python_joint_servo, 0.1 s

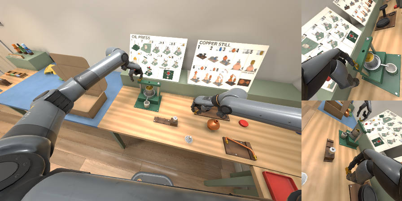R joints 61 89 -83 123 83 -27 -2, 517 -230 127, 1 0 -100, 64 77 0, 3, tips 16 32 124, 24 57 124, 6 45 64, -14 43 56. L joints 55 48 -42 80 78 -63 -14, 703 178 201, 0 -1 -100, -68 73 -1, 26, tips 16 -15 123, 26 -73 125, 6 -44 75, -13 -41 66. Torso joints 695. Base. Camera 128 10 646, 65 7 -76, 12 -99 0
right.servo_j([1.058, 1.558, -1.449, 2.151, 1.449, -0.471, -0.037])
right.gripper.move(0.003)
right.move_thumb(0.016, 0.032, 0.124)
right.move_index(0.024, 0.057, 0.124)
right.move_middle(0.006, 0.045, 0.064)
right.move_ring(-0.014, 0.043, 0.056)
left.servo_j([0.958, 0.833, -0.734, 1.396, 1.355, -1.096, -0.247])
left.gripper.move(0.026)
left.move_thumb(0.016, -0.015, 0.123)
left.move_index(0.026, -0.073, 0.125)
left.move_middle(0.006, -0.044, 0.075)
left.move_ring(-0.013, -0.041, 0.066)
torso.move(0.695)
base.move(0.000, 0.000, 0.000)

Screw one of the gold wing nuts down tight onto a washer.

right.servo_j([1.057, 1.565, -1.449, 2.158, 1.448, -0.469, -0.036])
right.gripper.move(0.000)
right.move_thumb(0.018, 0.041, 0.122)
right.move_index(0.023, 0.049, 0.121)
right.move_ring(-0.013, 0.043, 0.056)
left.servo_j([0.923, 0.858, -0.736, 1.496, 1.324, -1.093, -0.176])
left.gripper.move(0.029)
left.move_thumb(0.016, -0.016, 0.123)
left.move_index(0.026, -0.079, 0.126)
base.move(0.000, 0.000, -0.001)
